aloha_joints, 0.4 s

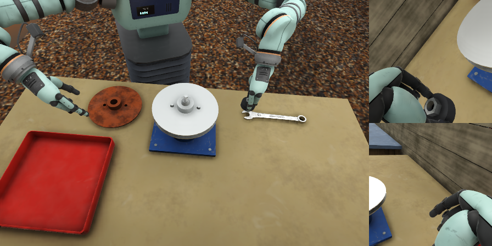R joints 56 88 -26 100 131 -70 44, 539 -290 237, -12 52 -85, 98 21 0, 43, tips 12 1 104, 13 78 105, 5 37 62. L joints 82 60 -52 95 96 -80 46, 612 155 164, 0 0 -100, -86 50 0, 21, tips 13 -16 105, 13 -62 106, 5 -38 53. Torso joints 177. Base. Camera 926 -161 638, -52 20 -83, 31 95 3
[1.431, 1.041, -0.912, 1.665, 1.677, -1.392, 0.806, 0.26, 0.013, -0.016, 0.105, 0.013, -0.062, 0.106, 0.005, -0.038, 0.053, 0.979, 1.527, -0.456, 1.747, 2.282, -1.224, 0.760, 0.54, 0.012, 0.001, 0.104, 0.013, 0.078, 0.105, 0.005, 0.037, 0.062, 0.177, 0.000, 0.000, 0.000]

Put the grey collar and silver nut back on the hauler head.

[1.655, 0.976, -0.990, 1.699, 1.732, -1.591, 1.197, 0.07, 0.015, -0.038, 0.099, 0.016, -0.042, 0.100, 0.005, -0.038, 0.053, 0.979, 1.527, -0.456, 1.747, 2.282, -1.224, 0.760, 0.54, 0.012, 0.001, 0.104, 0.013, 0.078, 0.105, 0.005, 0.037, 0.062, 0.177, 0.000, 0.000, 0.000]
